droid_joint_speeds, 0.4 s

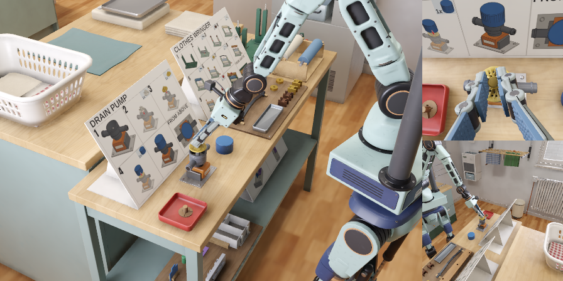R joints -38 28 -4 128 -9 -11 10, 468 297 142, 47 32 -82, 56 -83 0, 14. Torso joints 441. Camera -443 1108 1051, 58 -55 -60, -69 -73 0

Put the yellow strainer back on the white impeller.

[-0.01, 0.10, -0.02, -0.01, 0.02, -0.09, -0.01, 1.00, 0.000]
